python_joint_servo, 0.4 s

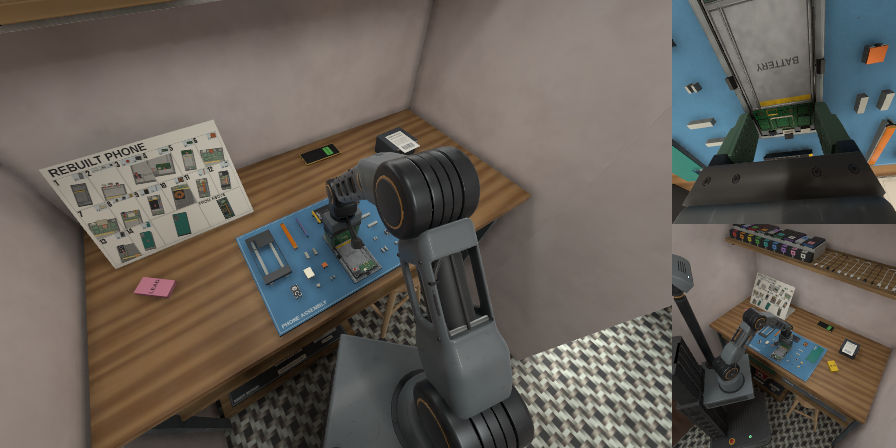R joints -30 39 100 0 41 -10, 469 238 41, 0 0 -100, -65 76 0, 71. Torso joints 526. Base. Head 10 53. Camera 13 179 696, 60 10 -80, 17 -99 0
arm.servo_j([-0.528, 0.683, 1.747, -0.005, 0.709, -0.178])
arm.gripper.move(0.071)
torso.move(0.526)
base.move(0.000, 0.000, 0.000)
head.move(0.168, 0.920)

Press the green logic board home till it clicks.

arm.gripper.move(0.046)
